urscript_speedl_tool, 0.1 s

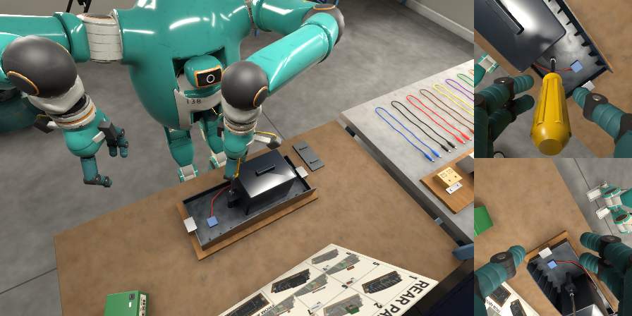R -235 434 260, 0 100 0, 4 0 100, 55, tips 0 -37 146, 12 35 147, -12 35 147. L 24 472 293, -1 100 1, -27 1 -96, 39, tips 0 29 146, 12 -27 147, -12 -27 146. Base. Camera 742, 5 83 55, 100 -6 0

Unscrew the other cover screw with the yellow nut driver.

speedl(in_tool([0.000, 0.000, 0.000, 0.00, 0.00, 0.00]), a=5) # right
rq_move(143) # right
set_thumb([0.000, 0.000, 0.000]) # right
set_index([0.000, 0.000, 0.000]) # right
set_middle([0.000, 0.000, 0.000]) # right
speedl(in_tool([-0.006, 0.008, 0.000, 0.03, 0.01, 2.19]), a=5) # left
rq_move(176) # left
set_thumb([0.000, 0.000, 0.000]) # left
set_index([0.000, 0.000, 0.000]) # left
set_middle([0.000, 0.000, 0.000]) # left
set_base([0.000, 0.000, 0.00])
